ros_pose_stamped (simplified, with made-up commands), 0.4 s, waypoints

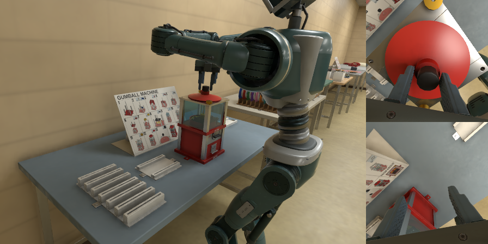R 492 -225 1037, -1 1 -100, -50 -87 -1, 66. L 365 -3 1050, 0 1 -100, -81 -58 0, 41. Base. Camera -232 909 1255, 58 -74 -33, -77 -63 6
right_pose: {position: {x: 0.4924, y: -0.2248, z: 1.0370}, orientation: {x: -0.966, y: 0.258, z: 0.004, w: 0.006}}
right_gripper: {position: 0.0656}
left_pose: {position: {x: 0.3647, y: -0.0030, z: 1.0496}, orientation: {x: -0.889, y: 0.458, z: 0.004, w: 0.004}}
left_gripper: {position: 0.0407}
base: {forward: 0.0000, left: 0.0000, turn_left: 0.000}

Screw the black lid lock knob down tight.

right_pose: {position: {x: 0.4925, y: -0.2249, z: 1.0376}, orientation: {x: -0.966, y: 0.258, z: 0.004, w: 0.007}}
left_pose: {position: {x: 0.3643, y: -0.0031, z: 1.0499}, orientation: {x: -1.000, y: -0.005, z: 0.003, w: 0.005}}
